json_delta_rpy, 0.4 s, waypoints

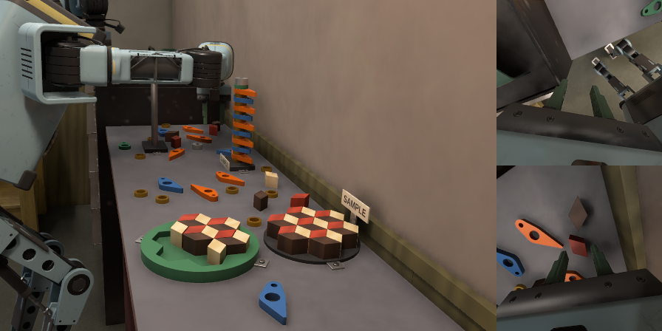R 603 -135 47, 1 0 -100, 81 -58 1, 43. L 326 140 200, 0 1 -100, -87 -49 0, 43. Base. Camera -400 -1413 401, 65 70 -30, 75 -66 5

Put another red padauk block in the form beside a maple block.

{"right": {"position": {"x": 0.2, "y": 0.4, "z": -12.2}, "rotation": {"roll": 0.0, "pitch": -0.1, "yaw": 0.0}}, "left": {"position": {"x": 0.0, "y": -0.1, "z": 0.1}}, "base": {"forward": -0.1, "left": 0.0, "turn_left": 0.0}}
